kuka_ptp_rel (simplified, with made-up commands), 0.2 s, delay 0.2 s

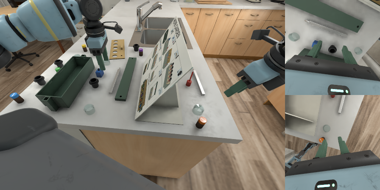R joints 131 34 -95 97 101 -77 14, 538 -107 1076, 18 22 -96, 76 -65 -1, 36. L joints 124 59 -91 89 95 -98 -34, 528 397 1043, 1 -1 -100, -89 -45 0, 66. Torso joints 434. Base. Head 26 47. Camera 171 35 1344, 61 30 -73, 43 -90 0

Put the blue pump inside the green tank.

R: PTP_REL {A1 -3.23, A2 -5.65, A3 1.65, A4 -9.46, A5 -1.50, A6 3.86, A7 -4.79}
L: PTP_REL {A1 -2.46, A2 -1.10, A3 0.16, A4 -7.74, A5 -1.20, A6 1.95, A7 -10.28}
